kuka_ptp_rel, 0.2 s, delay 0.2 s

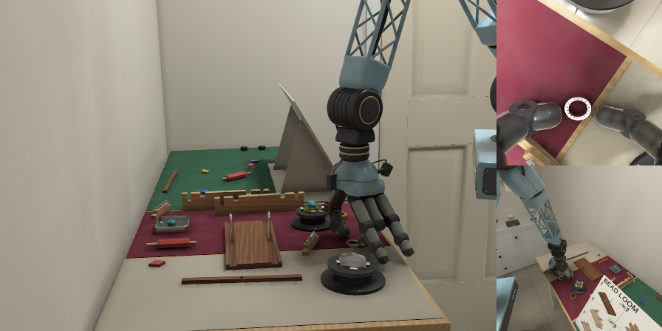R joints -33 27 10 132 -12 22 -86, 410 316 11, 0 0 -100, -75 66 1, 34, tips 0 -30 158, 30 124 157, 0 28 160, -30 122 159. Torso joints 488. Base. Camera 225 1454 468, 33 -91 -25, -94 -33 -4

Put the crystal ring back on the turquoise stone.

PTP_REL {A1 0.12, A2 0.07, A3 0.01, A4 -0.02, A5 -0.03, A6 -0.03, A7 -0.09}
GRIP(34.6)
